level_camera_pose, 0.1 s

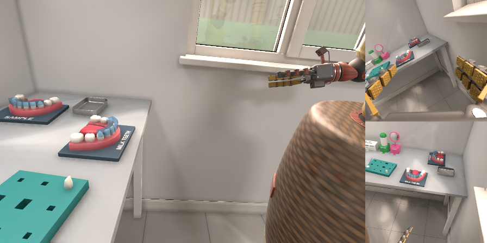R 342 137 734, -96 24 17, 25 36 90, 132. Camera 1153, 4 42 91, 100 -10 0
R585534433404524517525536590132

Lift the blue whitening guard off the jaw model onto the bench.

R586534433
